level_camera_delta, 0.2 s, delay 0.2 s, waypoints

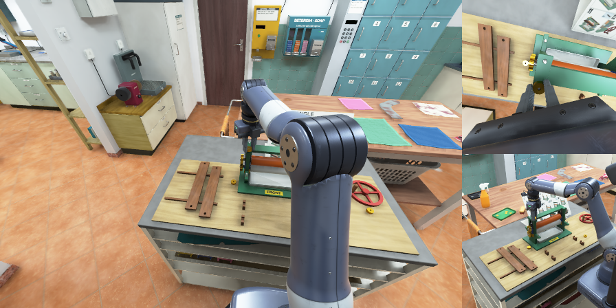R 70 435 533, 0 100 -1, 93 0 36, 22. Base. Camera 662, 0 66 75, 100 0 0

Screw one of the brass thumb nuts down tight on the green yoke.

R500499500500500500508 B500500500
